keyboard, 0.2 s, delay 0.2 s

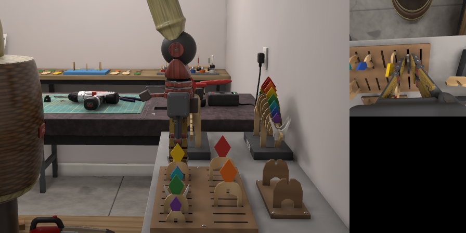R 9 352 1214, 0 100 0, 2 0 100, 18. Camera 382, 0 19 98, 100 0 0

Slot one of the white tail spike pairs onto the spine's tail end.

> f1 x18
